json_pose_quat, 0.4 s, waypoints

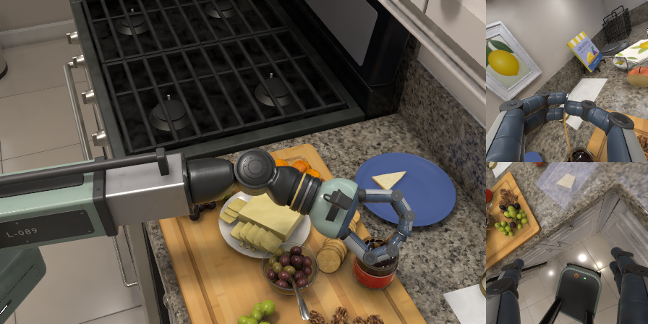R 509 -8 1100, 28 34 -90, 28 -92 -26, 126, tips 0 -75 146, 12 74 147, -12 74 147. L 717 472 1114, 98 7 -20, -5 -83 -56, 0, tips 0 5 127, 12 -7 130, -12 -9 129. Camera 717 -99 1788, -30 64 -71, 90 43 1
{"right": {"position": [0.509, -0.008, 1.100], "rotation": [0.153, -0.967, -0.119, -0.162], "gripper": 0.126, "thumb": [0.000, -0.075, 0.146], "index": [0.012, 0.074, 0.147], "middle": [-0.012, 0.074, 0.147]}, "left": {"position": [0.717, 0.472, 1.114], "rotation": [0.212, -0.746, 0.204, -0.598], "gripper": 0.000, "thumb": [0.000, 0.005, 0.127], "index": [0.012, -0.007, 0.130], "middle": [-0.012, -0.009, 0.129]}}

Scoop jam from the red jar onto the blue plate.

{"left": {"position": [0.717, 0.472, 1.069], "rotation": [0.212, -0.745, 0.204, -0.599], "gripper": 0.001, "thumb": [0.000, -0.004, 0.122], "index": [0.012, 0.002, 0.125], "middle": [-0.012, -0.002, 0.125]}}
